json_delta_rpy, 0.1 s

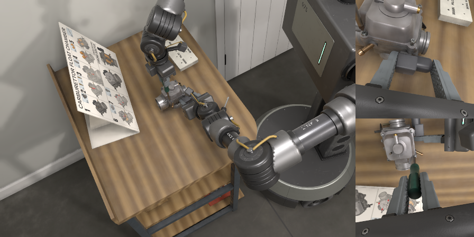R 596 -87 989, 0 0 -100, -34 94 0, 18. L 523 -86 834, 20 -79 -58, -97 -24 0, 50. Base. Camera 623 654 1989, -3 -50 -86, -96 26 -12

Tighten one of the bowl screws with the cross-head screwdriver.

{"right": {"position": {"x": 0.0, "y": 0.0, "z": 0.8}, "rotation": {"roll": 0.0, "pitch": 0.0, "yaw": 10.9}, "grip": 0.01}, "left": {"grip": 0.37}}
